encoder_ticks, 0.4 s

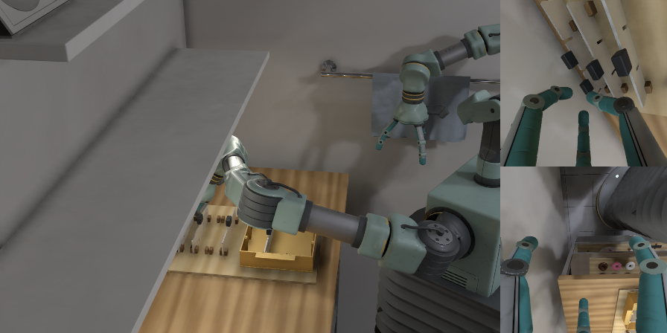R joints -18 144 27 121 -67 77 111, 370 -259 1021, 0 0 -100, 0 100 0, 142, tips 0 -82 147, 71 41 147, -71 41 147. L joints 109 37 -111 78 -138 87 -127, 706 350 965, 54 36 -76, -64 -41 -65, 30, tips 0 14 147, 24 -14 147, -24 -14 147. Torso joints 251. Base. Camera -451 1290 1911, 60 -64 -48, -74 -67 -3
1842,3683,2355,3427,1289,2925,3313,142,0,-82,147,71,41,147,-71,41,147,3291,2464,780,2935,474,3035,607,30,0,14,147,24,-14,147,-24,-14,147,251,0,0,2048

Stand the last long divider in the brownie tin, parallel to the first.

1843,3682,2355,3428,1289,2926,3313,142,0,-82,147,71,41,147,-71,41,147,3269,2446,798,2842,546,3018,524,31,0,13,146,24,-14,147,-25,-14,147,251,0,0,2048
